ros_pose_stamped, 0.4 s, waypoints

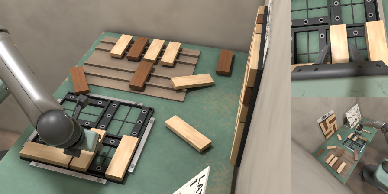R 601 -163 33, 0 57 -82, 100 -1 0, 53. Camera 954 -769 765, -23 74 -64, 96 29 -1
pose: {position: {x: 0.6013, y: -0.1630, z: 0.0333}, orientation: {x: -0.677, y: -0.673, z: -0.210, w: 0.209}}
gripper: {position: 0.0529}

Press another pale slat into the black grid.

pose: {position: {x: 0.5927, y: -0.1276, z: 0.0855}, orientation: {x: -0.677, y: -0.674, z: -0.209, w: 0.208}}
